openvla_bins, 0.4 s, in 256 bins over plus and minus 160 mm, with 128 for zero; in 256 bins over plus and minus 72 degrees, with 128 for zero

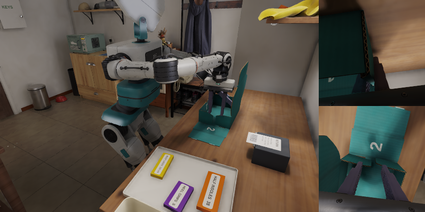R 280 27 925, 4 90 44, -88 -18 44, 47. L 436 -10 1107, 68 73 -9, 52 -38 76, 9. Base. Camera 519, -2 -90 -44

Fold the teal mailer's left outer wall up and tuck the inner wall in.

112 108 115 128 143 135 84 130 140 131 123 133 122 8 128 128 128
